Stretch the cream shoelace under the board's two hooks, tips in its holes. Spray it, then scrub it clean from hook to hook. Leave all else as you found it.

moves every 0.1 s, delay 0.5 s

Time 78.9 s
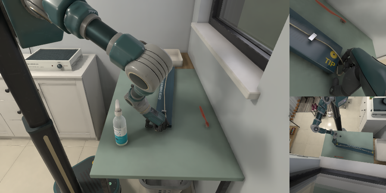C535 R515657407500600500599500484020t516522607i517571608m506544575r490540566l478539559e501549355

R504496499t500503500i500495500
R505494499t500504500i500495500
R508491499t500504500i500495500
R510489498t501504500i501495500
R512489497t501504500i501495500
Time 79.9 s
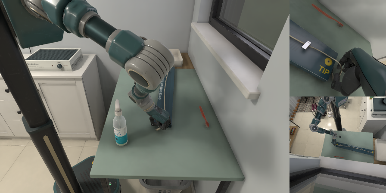C535 R520652405500600500599500483003t518532607i519557608m506543574r490540566l478539559e502545352

Rt500504500
Rt500505500
R499499497
R501498491t500506499
R502498485t500506499
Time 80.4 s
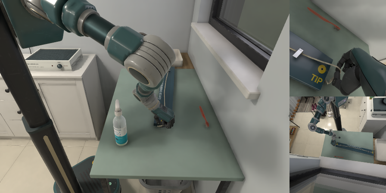C535 R524650404500600500599500483000t518537607i519550607m506543574r490540566l478539559e502543351

R503498483t500506499
R503499484t500507498i500499499
R503500484t501504497i501497498e499491493
R502501484t502507495i502493496m500500497r500500498l501500499
R502501484t502510493i502489493r500500497l501500497
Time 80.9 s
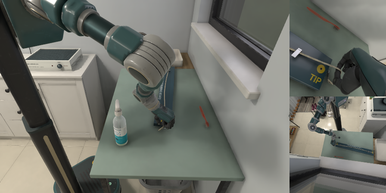C535 R525650402500600500599500483000t517540608i519551608m506543574r490540566l478539559e501541348

R501502487t502511493m500500497
Rm500500497r500500497
Rm500500497r500500497l500500498
Rm500500497l500500498
Rm500500497r500500497l500501498
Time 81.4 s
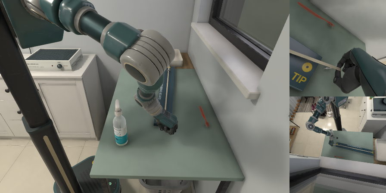C535 R527650393500600500599500483000t517542607i521551608m506544573r490540565l479539559e500538345

Rm500500497r500500497l500501498
Rm500500497l500501498
R499499498m500500497r499501498l500501498
R499500496m500500497l500501498
R499500494m500501498r500501498
